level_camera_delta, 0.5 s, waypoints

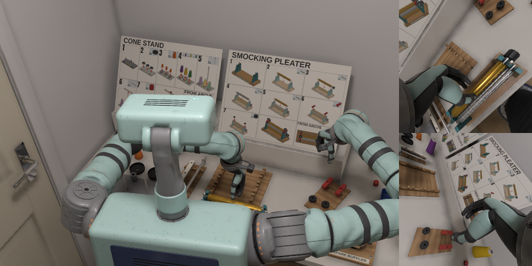R 295 991 1084, 0 100 0, -25 0 97, 45, tips 13 10 105, 20 66 106, 5 68 105. L 13 1092 1035, -23 87 -44, -37 -49 -79, 22, tips 14 -23 104, 20 -58 105, 6 -58 106. Base. Camera 1998, -6 63 78, 100 9 0

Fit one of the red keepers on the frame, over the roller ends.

R519566533500466500484t500512500i500492500m500489500 L426441537514498492503t499503500i499501500m500500499 B500500500
